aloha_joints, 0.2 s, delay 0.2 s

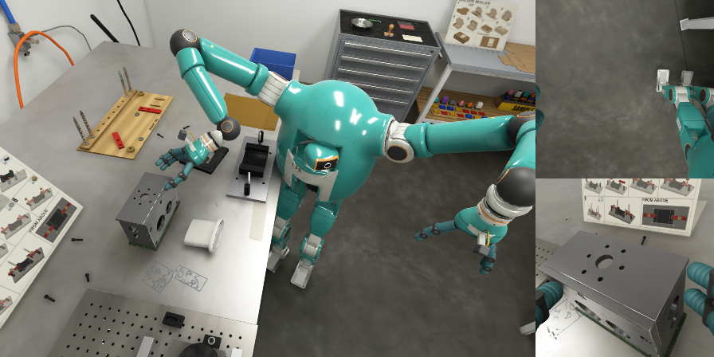R joints 129 80 -123 138 -141 86 44, 487 -339 1111, 78 -45 -44, -58 -79 -20, 98, tips 0 -59 146, 12 56 147, -12 56 147. L joints 3 129 17 94 -51 95 -75, 352 435 1193, 1 0 -100, 0 -100 0, 126, tips 0 75 145, 12 -74 147, -12 -74 147. Torso joints 481. Base. Camera 890 183 1804, -60 -28 -75, -49 87 8
[0.050, 2.249, 0.301, 1.643, -0.890, 1.657, -1.311, 1.00, 0.000, 0.075, 0.145, 0.012, -0.074, 0.147, -0.012, -0.074, 0.147, 2.258, 1.402, -2.154, 2.410, -2.459, 1.503, 0.763, 0.78, 0.000, -0.059, 0.146, 0.012, 0.056, 0.147, -0.012, 0.056, 0.147, 0.481, 0.000, 0.000, 0.000]

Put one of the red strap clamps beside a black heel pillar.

[0.050, 2.249, 0.301, 1.643, -0.890, 1.657, -1.311, 1.00, 0.000, 0.075, 0.145, 0.012, -0.074, 0.147, -0.012, -0.074, 0.147, 2.272, 1.806, -2.161, 2.344, -2.296, 1.243, 0.572, 0.55, 0.000, -0.048, 0.145, 0.012, 0.036, 0.136, -0.012, 0.036, 0.135, 0.481, 0.000, 0.000, 0.000]
